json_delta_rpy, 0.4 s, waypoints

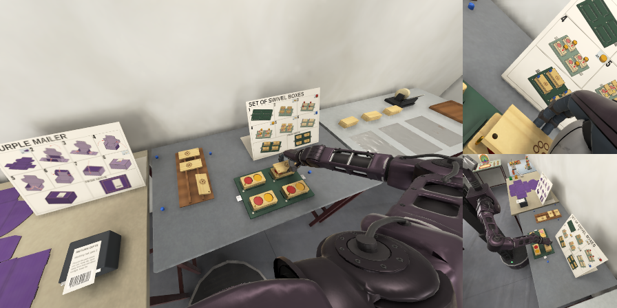R 446 -405 72, 3 0 -100, 100 0 3, 47, tips 13 10 105, 19 69 106, 5 69 105, -8 36 47, -18 35 43. Base. Camera 124 -30 646, 62 -22 -76, -33 -94 0

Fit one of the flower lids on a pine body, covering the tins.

{"arm": {"position": {"x": 0.1, "y": 7.2, "z": -6.7}, "rotation": {"roll": 0.5, "pitch": -2.1, "yaw": 0.3}, "grip": 0.40, "thumb": {"thumb_x": 1.0, "thumb_y": 21.1, "thumb_z": -3.0}, "index": {"index_x": -0.7, "index_y": -10.1, "index_z": -1.1}, "middle": {"middle_x": 0.2, "middle_y": -11.0, "middle_z": -2.1}, "ring": {"ring_x": -0.1, "ring_y": -0.6, "ring_z": 0.3}, "little": {"little_x": 0.5, "little_y": -0.8, "little_z": 0.8}}}
